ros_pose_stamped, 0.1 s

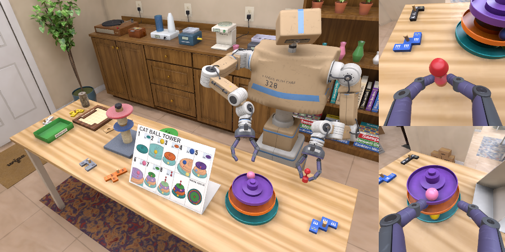R 564 -11 920, 74 34 -59, 41 -91 -1, 57, tips 0 -37 146, 0 37 147. L 462 240 833, 72 0 -69, 0 -100 0, 18, tips 0 16 145, 0 -19 146. Base. Camera 1415 328 1754, -66 -48 -58, -54 84 -8
right_pose: {position: {x: 0.5641, y: -0.0106, z: 0.9195}, orientation: {x: -0.871, y: -0.187, z: -0.444, w: 0.100}}
right_gripper: {position: 0.0566}
right_thumb: {thumb_x: 0.0000, thumb_y: -0.0367, thumb_z: 0.1461}
right_index: {index_x: 0.0000, index_y: 0.0365, index_z: 0.1467}
left_pose: {position: {x: 0.4623, y: 0.2397, z: 0.8333}, orientation: {x: 0.920, y: 0.000, z: 0.391, w: 0.003}}
left_gripper: {position: 0.0182}
left_thumb: {thumb_x: 0.0000, thumb_y: 0.0155, thumb_z: 0.1451}
left_index: {index_x: 0.0000, index_y: -0.0193, index_z: 0.1457}
base: {forward: 0.0000, left: 0.0000, turn_left: 0.000}

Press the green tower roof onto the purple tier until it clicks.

right_pose: {position: {x: 0.5480, y: -0.0637, z: 0.9118}, orientation: {x: -0.882, y: -0.138, z: -0.445, w: 0.074}}
right_gripper: {position: 0.0572}
right_thumb: {thumb_x: 0.0000, thumb_y: -0.0365, thumb_z: 0.1462}
right_index: {index_x: 0.0000, index_y: 0.0374, index_z: 0.1467}
left_pose: {position: {x: 0.4629, y: 0.2407, z: 0.8428}, orientation: {x: 0.919, y: 0.001, z: 0.393, w: -0.001}}
left_gripper: {position: 0.0033}
left_thumb: {thumb_x: 0.0000, thumb_y: -0.0118, thumb_z: 0.1305}
left_index: {index_x: 0.0000, index_y: 0.0207, index_z: 0.1228}
